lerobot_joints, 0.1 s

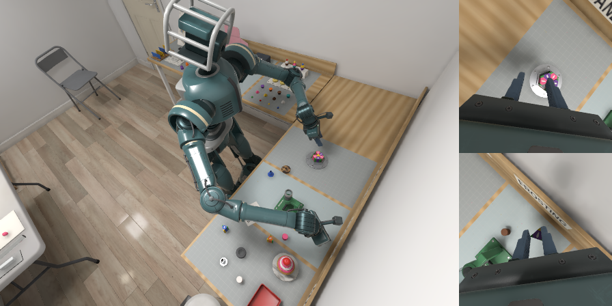R joints 67 45 -70 62 -92 61 -32, 634 -308 122, 35 31 -88, 69 -73 2, 23. L joints 55 31 -69 104 -144 93 77, 509 135 114, 42 11 -90, 25 -97 -1, 44. Torso joints 445. Base. Camera 556 -643 1024, -38 47 -79, 88 46 -15
{"right_j1.pos": 66.9, "right_j2.pos": 44.7, "right_j3.pos": -70.0, "right_j4.pos": 62.4, "right_j5.pos": -92.2, "right_j6.pos": 60.6, "right_j7.pos": -32.2, "right_grip.pos": 21, "left_j1.pos": 55.1, "left_j2.pos": 31.4, "left_j3.pos": -68.9, "left_j4.pos": 104.0, "left_j5.pos": -144.0, "left_j6.pos": 92.7, "left_j7.pos": 77.1, "left_grip.pos": 40, "t1.pos": 445.4, "forward.pos": 0.0, "left.pos": 0.0, "turn_left.pos": 0.0}

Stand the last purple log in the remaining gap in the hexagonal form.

{"right_j1.pos": 68.3, "right_j2.pos": 45.8, "right_j3.pos": -72.0, "right_j4.pos": 74.1, "right_j5.pos": -98.1, "right_j6.pos": 60.8, "right_j7.pos": -16.2, "right_grip.pos": 17, "left_j1.pos": 53.7, "left_j2.pos": 40.0, "left_j3.pos": -67.0, "left_j4.pos": 114.3, "left_j5.pos": -141.4, "left_j6.pos": 93.5, "left_j7.pos": 76.2, "left_grip.pos": 47, "t1.pos": 445.5, "forward.pos": 0.0, "left.pos": 0.0, "turn_left.pos": 0.0}
